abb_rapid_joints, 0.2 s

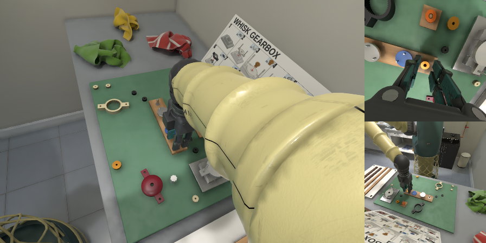R joints 124 34 40 105 114 57 73, 739 -190 882, 1 0 -100, -36 -93 -1, 30. Torso joints 586. Base. Camera 498 -362 1361, 49 35 -80, 70 -71 12
MoveAbsJ [124.1,33.8,39.9,104.8,113.6,57.0,72.9], vmax, fine, tool0;
g_MoveTo 30.0;
Set_torso [585.6];
Set_base [0.0,0.0,0.0];

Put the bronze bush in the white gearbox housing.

MoveAbsJ [123.5,33.7,39.7,104.7,113.1,56.4,73.0], vmax, fine, tool0;
